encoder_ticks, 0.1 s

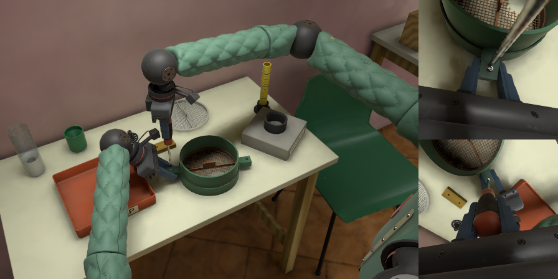R joints 97 20 -83 93 97 -99 -139, 775 69 204, 0 0 -100, -53 85 0, 28. L joints 71 35 -70 88 118 -91 -81, 774 69 28, -48 -51 -71, -73 69 0, 26. Torso joints 517. Camera 190 665 940, 43 -59 -68, -81 -59 -1
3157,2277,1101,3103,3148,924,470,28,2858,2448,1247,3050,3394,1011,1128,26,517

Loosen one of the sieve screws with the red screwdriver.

3163,2277,1092,3103,3154,930,788,0,2857,2449,1248,3050,3394,1013,1129,0,518
